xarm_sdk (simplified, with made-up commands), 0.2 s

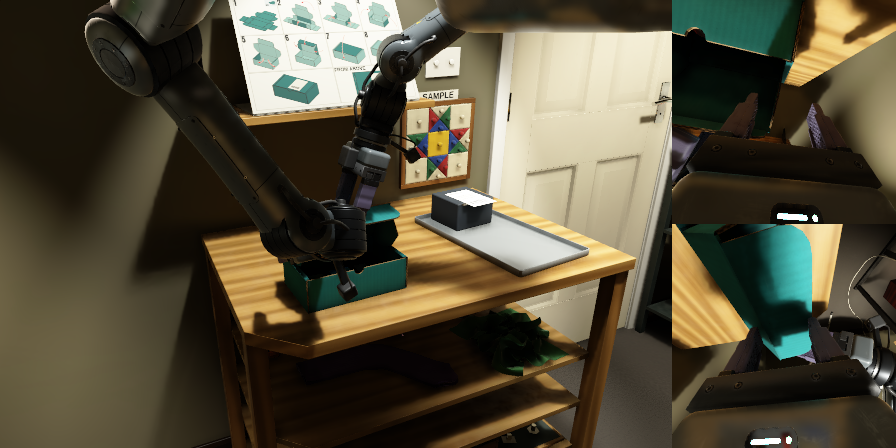R 525 21 983, -1 35 -94, -100 -2 0, 65. L 500 125 932, 87 2 -49, -4 100 -3, 70. Base. Camera -293 367 1308, 87 -34 -37, -37 -93 -3
right.set_servo_cartesian([524.5, 20.9, 983.1, -179.9, 20.2, -88.8])
right.set_gripper_position(588)
left.set_servo_cartesian([500.4, 124.9, 931.5, -176.3, 60.9, -174.4])
left.set_gripper_position(633)
base.move(0.0, 0.0, 0.0)

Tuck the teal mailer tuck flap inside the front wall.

right.set_servo_cartesian([524.8, 21.2, 982.8, -179.8, 20.2, -88.8])
left.set_servo_cartesian([495.4, 160.3, 935.1, -178.6, 59.5, -180.2])
base.move(0.1, 0.0, 0.0)
